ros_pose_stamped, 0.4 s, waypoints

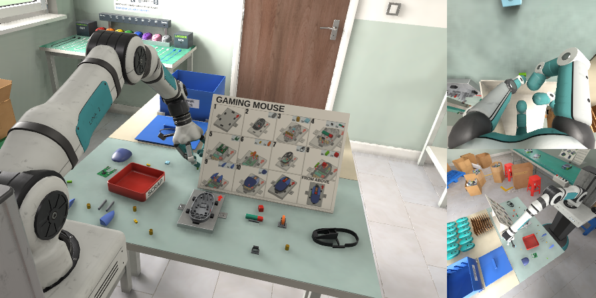R 721 -78 21, -10 -37 -93, 54 -80 25, 21, tips 0 2 146, 25 -8 108, 16 22 109, -16 22 109, -26 -9 108. Base. Camera -242 -345 659, 85 16 -50, 22 -97 7
pose: {position: {x: 0.7206, y: -0.0782, z: 0.0206}, orientation: {x: 0.943, y: 0.271, z: -0.102, w: 0.164}}
gripper: {position: 0.0208}
thumb: {thumb_x: 0.0000, thumb_y: 0.0015, thumb_z: 0.1458}
index: {index_x: 0.0254, index_y: -0.0082, index_z: 0.1083}
middle: {middle_x: 0.0156, middle_y: 0.0221, middle_z: 0.1086}
ring: {ring_x: -0.0155, ring_y: 0.0217, ring_z: 0.1088}
little: {little_x: -0.0258, little_y: -0.0085, little_z: 0.1085}
base: {forward: 0.0000, left: 0.0000, turn_left: 0.000}

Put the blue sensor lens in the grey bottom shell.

pose: {position: {x: 0.7110, y: -0.0637, z: 0.0193}, orientation: {x: 0.943, y: 0.271, z: -0.102, w: 0.164}}
gripper: {position: 0.0226}
thumb: {thumb_x: 0.0000, thumb_y: -0.0041, thumb_z: 0.1485}
index: {index_x: 0.0250, index_y: -0.0078, index_z: 0.1091}
middle: {middle_x: 0.0162, middle_y: 0.0223, middle_z: 0.1089}
ring: {ring_x: -0.0156, ring_y: 0.0218, ring_z: 0.1087}
little: {little_x: -0.0256, little_y: -0.0083, little_z: 0.1093}
base: {forward: 0.0000, left: -0.0002, turn_left: 0.000}
